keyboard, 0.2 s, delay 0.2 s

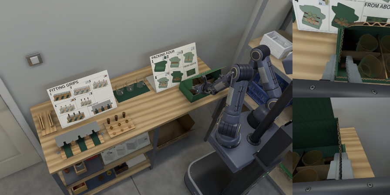R 651 1329 1339, -46 26 85, 88 0 47, 2. L 422 1306 1190, -35 67 65, 88 0 48, 18. Base. Camera 2323, 4 77 64, 100 -5 0

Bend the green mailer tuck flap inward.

L> d14 r17 s12 k6 e5 j2 z40
